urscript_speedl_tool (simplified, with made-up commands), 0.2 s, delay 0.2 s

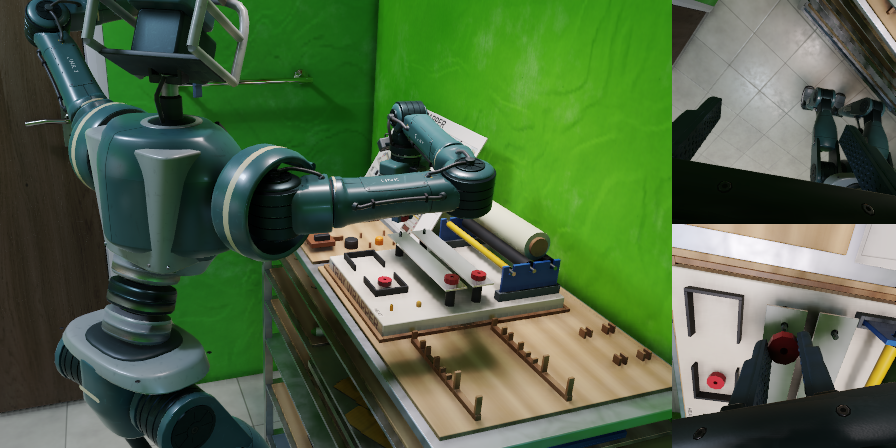R 154 506 1322, 0 100 -1, 75 0 66, 26. L -364 313 1630, 0 100 0, 75 0 -66, 110. Base. Camera 640, 1 37 93, 100 -3 0

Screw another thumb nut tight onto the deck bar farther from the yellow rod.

right: speedl(in_tool([-0.002, 0.001, 0.004, 0.00, 0.00, 0.00]), a=5)
right: rq_move(218)
left: speedl(in_tool([0.000, 0.000, 0.000, 0.00, 0.00, 0.00]), a=5)
left: rq_move(0)
set_base([0.000, 0.000, 0.00])
